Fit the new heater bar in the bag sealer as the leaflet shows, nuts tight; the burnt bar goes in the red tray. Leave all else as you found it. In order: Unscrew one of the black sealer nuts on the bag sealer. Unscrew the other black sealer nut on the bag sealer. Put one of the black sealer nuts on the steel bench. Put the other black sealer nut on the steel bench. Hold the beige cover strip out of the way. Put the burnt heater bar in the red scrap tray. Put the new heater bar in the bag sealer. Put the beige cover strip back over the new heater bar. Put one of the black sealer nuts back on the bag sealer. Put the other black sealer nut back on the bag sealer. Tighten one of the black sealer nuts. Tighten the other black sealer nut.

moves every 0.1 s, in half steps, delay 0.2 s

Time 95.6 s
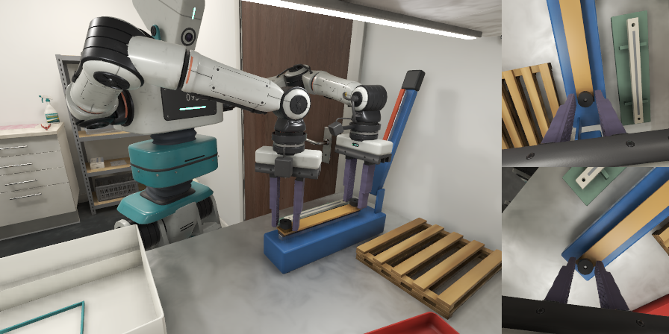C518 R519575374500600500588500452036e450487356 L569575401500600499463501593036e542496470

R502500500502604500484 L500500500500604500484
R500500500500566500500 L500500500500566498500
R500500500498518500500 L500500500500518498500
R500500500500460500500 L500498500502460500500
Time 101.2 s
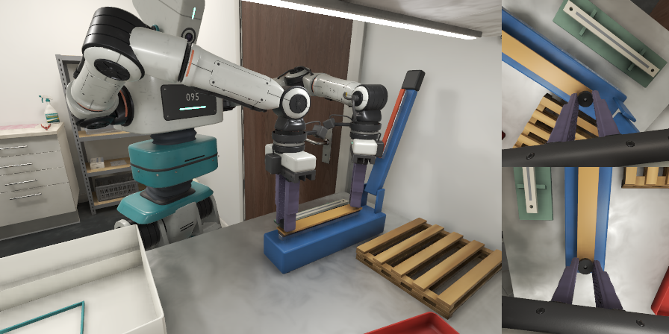C518 R519575374500600500546500411025e450485358 L569574401500600500522500598026e542498470

R500500500500388500500 L500500500500388500500e496486496
R500500500500388500500 L500500500500390500500
R500500500500390500500 L500500500500390500500
R500500500500390500500e497512494 L500500500500388500500
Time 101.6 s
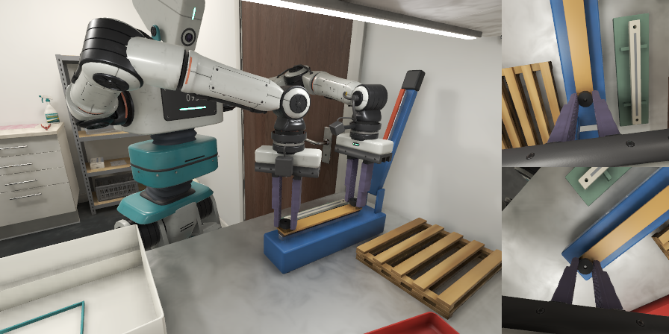C518 R519575374500600500597500475025e449489355 L569574401500600500442500581026e542496470

R500500500500396500500 L500500500500396500500
R500500500500434500500 L500500500500436500500
L500500500500476500500
hold
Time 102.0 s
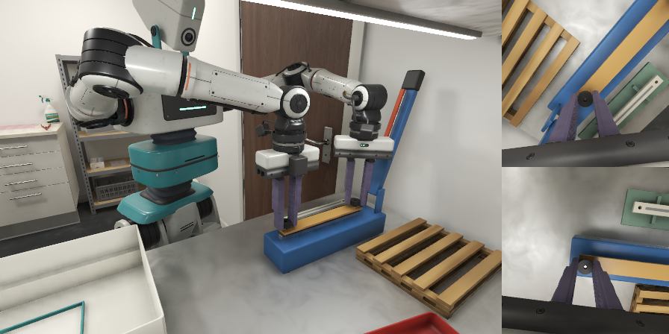C518 R519575374500600500581500558025e449492354 L569574401500600500400500508026e541494469

R500500500500500500500
R500500500500500500511 L500500500500500500510
R500500500500498500500 L500502500
R500500500500504500500 L500504500500506500500
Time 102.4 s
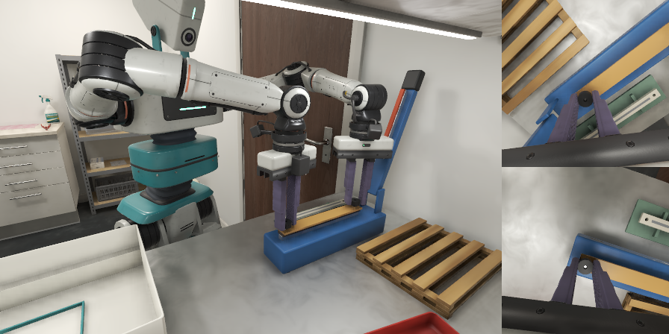C518 R520575374500600500579500562025e449492354 L569574401500600500400500503026e541494469

R500500500500544500500 L500504500500544500500
R500498500500588500500 L500500500500586500500
R500498500500608500500e501480508 L500500500500606500500
R500500500500610500500 L500500500500610500500
